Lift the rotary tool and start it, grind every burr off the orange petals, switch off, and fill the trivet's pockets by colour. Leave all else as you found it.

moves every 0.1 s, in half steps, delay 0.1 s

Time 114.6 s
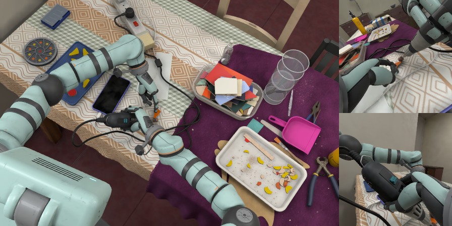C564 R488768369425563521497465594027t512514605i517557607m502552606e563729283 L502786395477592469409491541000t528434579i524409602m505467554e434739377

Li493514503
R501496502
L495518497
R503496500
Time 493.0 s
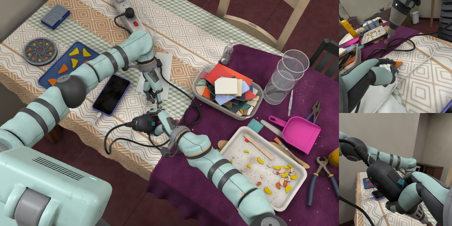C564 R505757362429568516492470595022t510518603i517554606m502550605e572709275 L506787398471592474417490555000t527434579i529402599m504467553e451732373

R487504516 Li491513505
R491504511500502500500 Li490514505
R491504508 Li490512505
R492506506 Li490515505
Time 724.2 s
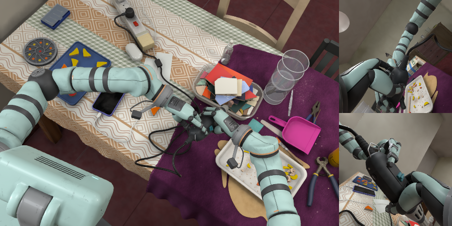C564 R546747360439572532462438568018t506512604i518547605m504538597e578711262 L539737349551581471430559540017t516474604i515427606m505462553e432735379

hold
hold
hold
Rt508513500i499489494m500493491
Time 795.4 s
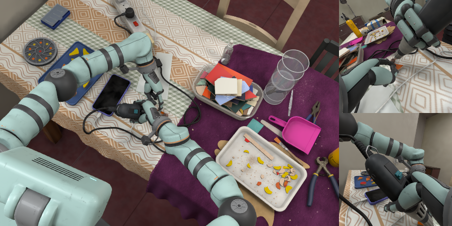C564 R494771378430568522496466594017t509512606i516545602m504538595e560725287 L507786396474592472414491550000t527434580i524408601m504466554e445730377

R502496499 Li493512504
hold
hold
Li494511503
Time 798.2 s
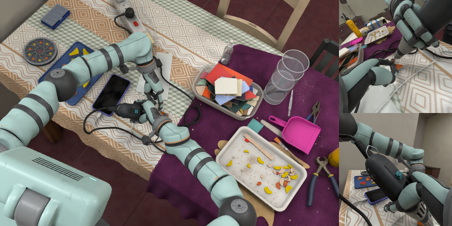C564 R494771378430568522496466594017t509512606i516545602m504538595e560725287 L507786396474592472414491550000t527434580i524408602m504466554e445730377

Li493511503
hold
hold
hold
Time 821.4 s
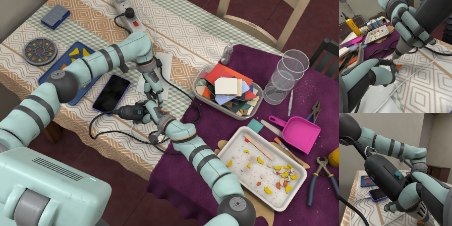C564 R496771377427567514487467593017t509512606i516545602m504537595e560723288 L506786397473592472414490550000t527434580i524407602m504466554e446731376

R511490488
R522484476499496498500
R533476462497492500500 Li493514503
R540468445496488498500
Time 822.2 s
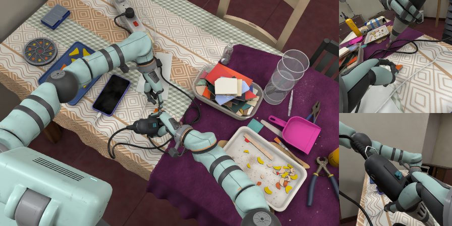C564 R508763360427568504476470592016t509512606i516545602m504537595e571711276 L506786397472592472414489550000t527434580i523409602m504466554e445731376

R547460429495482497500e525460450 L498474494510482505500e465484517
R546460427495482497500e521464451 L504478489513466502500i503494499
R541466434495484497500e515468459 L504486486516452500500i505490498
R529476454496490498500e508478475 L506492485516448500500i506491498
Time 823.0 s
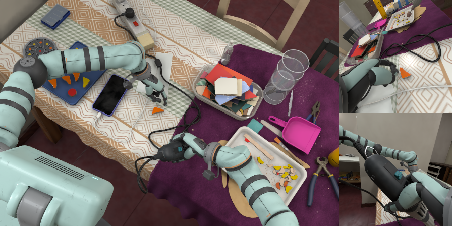C564 R523752338430570488460475588016t509513606i516545602m504537595e579698259 L509781394484596477402482496000t527434580i524409602m504466554e423726384

L508494485516446497500
L508492485514446498500
L510492487513456500500
L505496493507476499500
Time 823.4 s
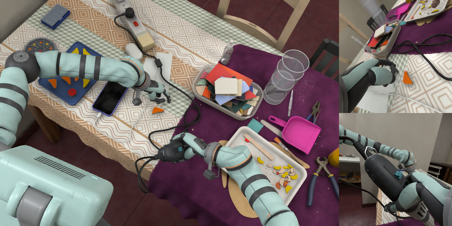C564 R523752338430570488460475588016t509513606i516545602m504537595e579698259 L512780391493598484411486456000t527434580i524408602m504466554e420722385

L500498497
hold
hold
hold
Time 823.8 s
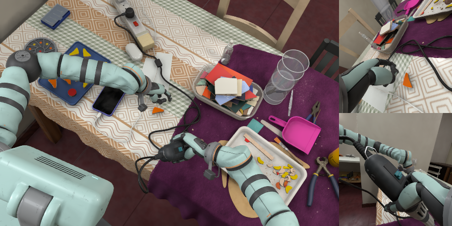C564 R523753338430570488460475588016t509513606i516545602m504537595e579698259 L512780390495599486417488446000t527434580i524408602m504466554e421721385

hold
R499494496
L500498500
hold
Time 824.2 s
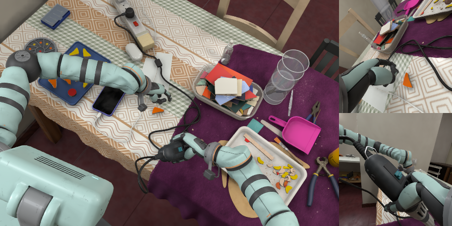C564 R523752338430570488460475588016t509513606i516545602m504537595e579698259 L512780390495599486416488446000t527434580i524408602m504466554e421722385

hold
L504496492507478499500
L508494485513456500500
L510492484516448500500
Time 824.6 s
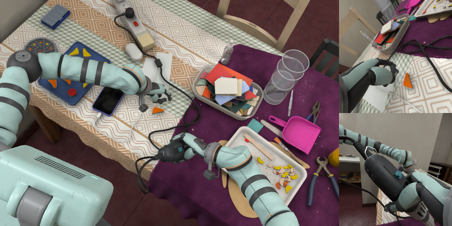C564 R523752338430570488460475588016t509513606i516545602m504537595e579698259 L513780390497599489423490437000t527434580i524408602m504466554e423722384

L508492485516448500500
L508494488514458498500
L506494492512470498500
L502496493504484499500
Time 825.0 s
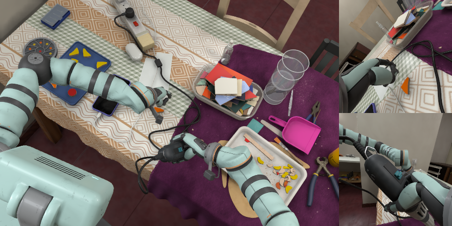C564 R523752338430570488460475588016t509513606i516545602m504537595e579698259 L516779388500600499449499414000t527434580i524408602m504466554e431722383

hold
hold
hold
hold
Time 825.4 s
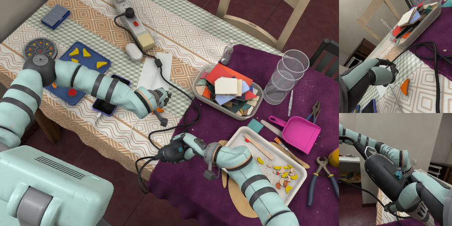C564 R523752338430570488460475588016t509513606i516545602m504537595e579698259 L516779387500600500453500412000t527434580i524408602m504466554e432723383

L502496506500490500500
L510496515500476500500
L518496521501464502500
L522498526503456500500
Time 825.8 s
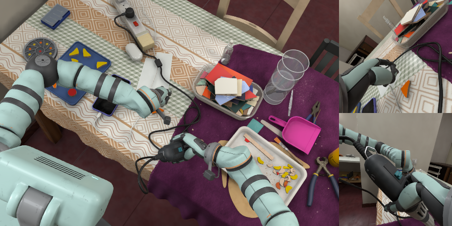C564 R523752338430570488460475588016t509513606i516545602m504537595e579698259 L517779389500600499461499408000t527434580i524408602m504466554e435723382

L519496523502462499500
L513496515502472499500
L505496509
L498496501500496500500
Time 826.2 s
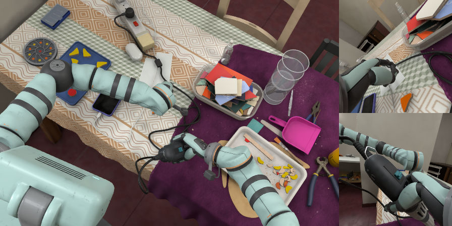C564 R524752338430570488460475588016t509513606i516545602m504537595e579698259 L521779394500600500487500401000t527434580i524408602m504466554e444723379

hold
hold
L496496498499508498500
L492498499496518498500
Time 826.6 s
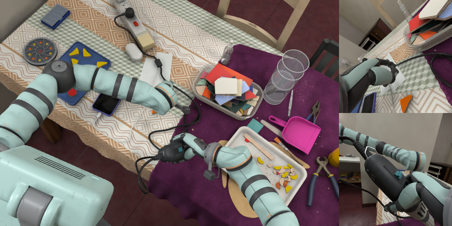C564 R523752338430570488460475588016t509513606i516545602m504537595e579698259 L522779394500600500488500401000t527434580i524408602m504466554e444723379

L486498502493530498500
L481500503490542498500
L479498502486548496500
L477500501485552497500
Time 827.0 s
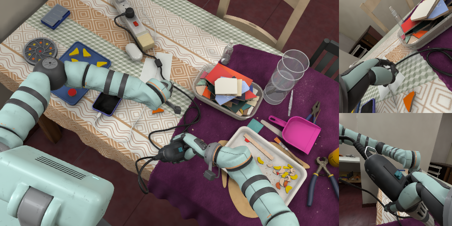C564 R523752338430570488460475588016t509513606i516545602m504537595e579698259 L519780395500600493463494407000t527434580i524408602m504466554e434724382

L477500501485552497500e452498509
L479500502486552496500e458498507
L480498501486554496500
L479500502485554497500
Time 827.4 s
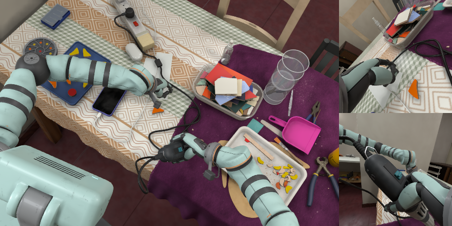C564 R523752338430570488460475588016t509513606i516545602m504537595e579698259 L515780395498599484434487426000t527434580i524408602m504466554e425723384

L479498502485552497500
L480500501486552496500
L480500501486554496500
L480500501486554496500
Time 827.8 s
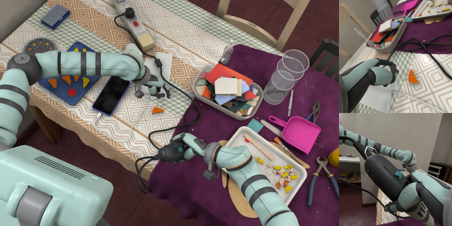C564 R523752338430570488460475588016t509513606i516545602m504537595e579698259 L510781396491596474408482465000t527434580i524408602m504466554e420726384

L480498501486552496500
L480500498486552496500
L480498498486552496500
L483498499487548498500
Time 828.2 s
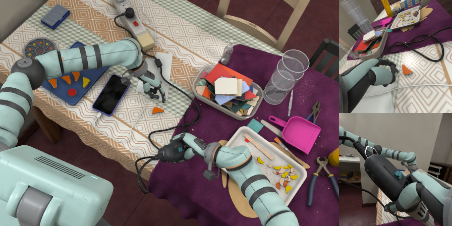C564 R523752338430570488460475588016t509513606i516545602m504537595e579698259 L506781396483593469402483505000t527434580i524408602m504466554e425729383

L487498498490536498500
L492498496496522498500
L495498497499512498500
L496496498500504500500
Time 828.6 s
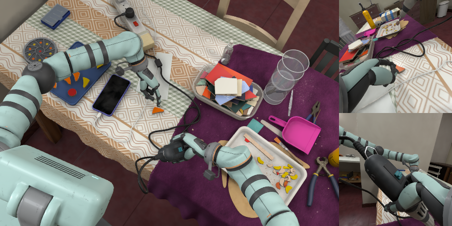C564 R523752338430570488460475588016t509513606i516545602m504537595e579698259 L503782396477592468405486528000t527434580i524408602m504466554e429730382

hold
hold
hold
hold
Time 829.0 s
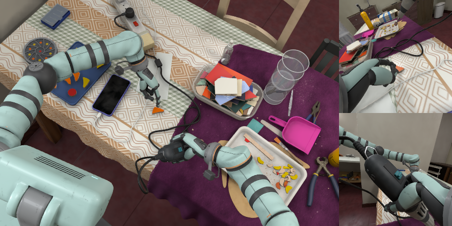C564 R523752338430570488460475588016t509513606i516545602m504537595e579698259 L503782396477592468405486530000t527434580i524408602m504466554e430730381

hold
hold
hold
hold
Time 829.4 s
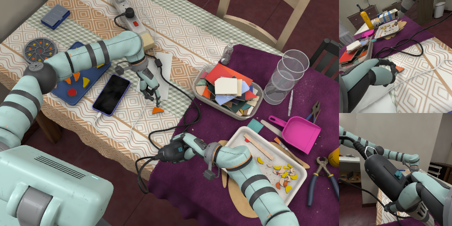C564 R523752338430570488460475588016t509513606i516545602m504537595e579698259 L503782396477592468405486530000t527434580i524408602m504466554e430730381

hold
hold
R497496505500498500500 L499506496
R495498512500496500500 L500514494500500503500
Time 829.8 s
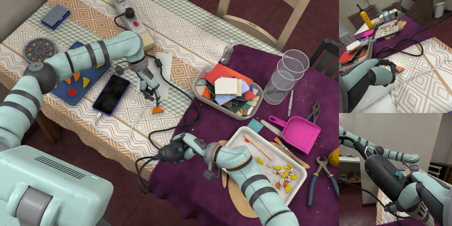C564 R523752338430570488460475588016t509513606i516545602m504537595e579698259 L503782396477592468405486530000t527434580i524408602m504466554e430730381

R489502525501492502500 L502518496
R487504537503488503500 L500516497
R487506543504486505500 L497514497
R484506543502486506500 L497514497
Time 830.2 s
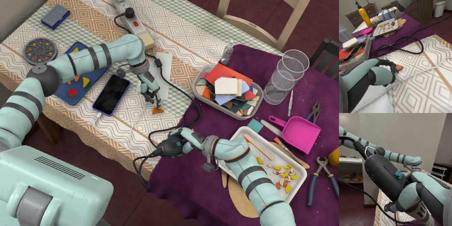C564 R521754345429569483454473584016t509513606i516545602m504537595e575703269 L504786396476592468406486530000t527434580i525407602m504466554e432732380

R483506545501486504500 L497516497
R485506547503488503500 L497516497i497504502
R486506546503488503500 Li496504502
R486508546503488503500 Li493506503
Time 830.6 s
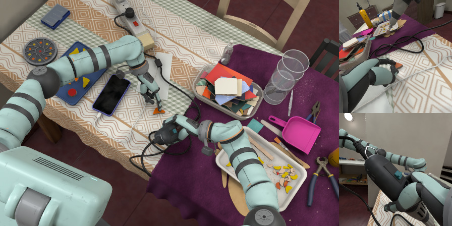C564 R518756353429566477447470579016t509513606i516545602m504537595e569708279 L504787396478592467405488530000t527434580i529403599m504466554e432733380

R487508543503488503500 Li492505503
R487506534503490503500 Li492506503
R488504523503494503500 Li491507503
R489504512501496502500 Li491508504
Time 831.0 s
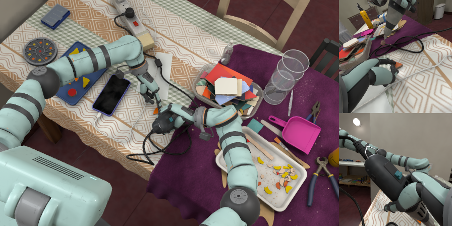C564 R515759363429564471440467573016t509513606i516545602m504537595e557716293 L504787396479592467405489530000t527434580i529402599m504466554e432734380

R490506503 Li490509504
R490506501 L497510497504498507500i490512504
R493504501 Li491512504
R492504499 Li491511504
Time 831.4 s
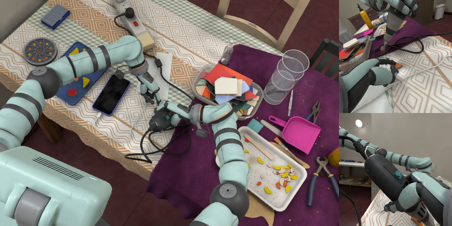C564 R513761364429564470440466572016t509513606i516545602m504537595e554718294 L504787396479592466405489529000t527434580i528403600m504466554e432734380

R490506501 Li490514505
R490506501 Li490514505
R490504501 Li489515505
R490504501 Li489516505
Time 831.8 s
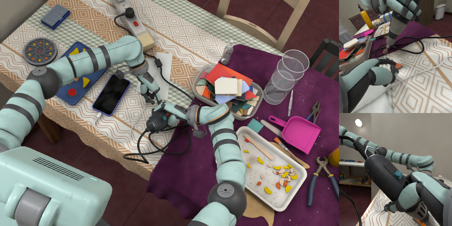C564 R511763365429564470440466572016t509513606i516545602m504537595e553719295 L504787396479592466405489529000t527434580i528404600m504466554e432734380

R490504501 Li489516505
R490504501 Li489515505
R490504501 Li488515505
R493504501 Li488516505
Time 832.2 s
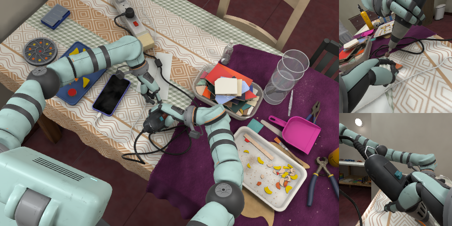C564 R509765365429564470440466572016t509513606i516545602m504537595e552720295 L504787395479592466405489530000t527434580i527404600m504466554e432734380

R494504500 Li488517505
Li488518505
R498498501 Li488519505
hold
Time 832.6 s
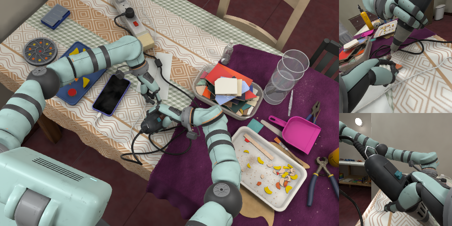C564 R507766365429564470440466572016t509513606i516545602m504537595e552721296 L504787395479592466405490530000t527434580i526405601m504466554e432734380

R500496500 Li488519504
Li489520504
Li489520504
hold
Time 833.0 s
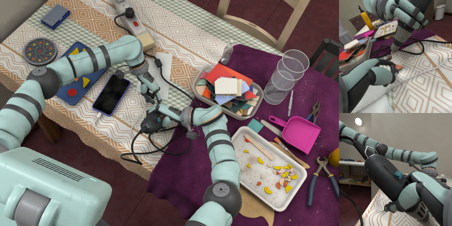C564 R507767365429564470440466572016t509513606i516545602m504537595e551721296 L504786396480592466405490529000t527434580i522408602m504466554e432734380

R500498500 Li492518503
R496506501500502497500
R494512502499504496500
R493510504499504496500 Li493518503
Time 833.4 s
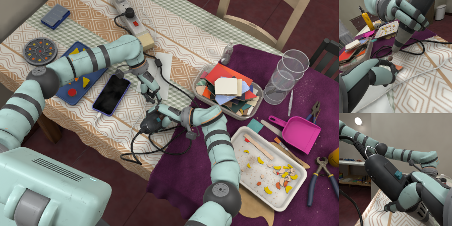C564 R506768365429564471440467573016t509513606i516545602m504537595e551722296 L505786396480592466405491529000t527434580i521410602m504466554e432734380

R491504502
R493500501 Li494517504
R497498500
R497498500 Li494516504
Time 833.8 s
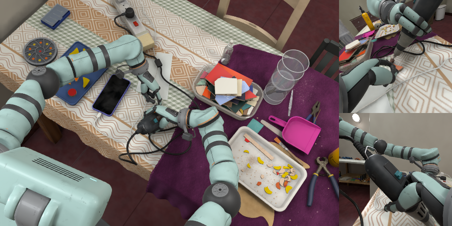C564 R505770366430565472441468574016t509513606i516545602m504537595e551723296 L505786396481592466405491529000t527434580i521410603m504466554e432734380

Li495514503
hold
Li495514503
Li495513503
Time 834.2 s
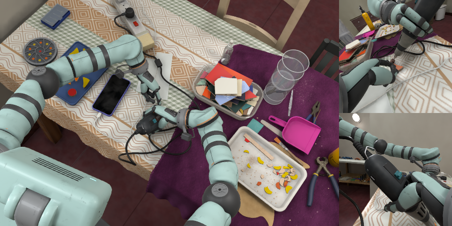C564 R504770366430565472441468574016t509513606i516545602m504537595e551723296 L504786396481592466405491529000t527434580i522409603m504466554e432734380

Li496513503
Li496512503
hold
hold
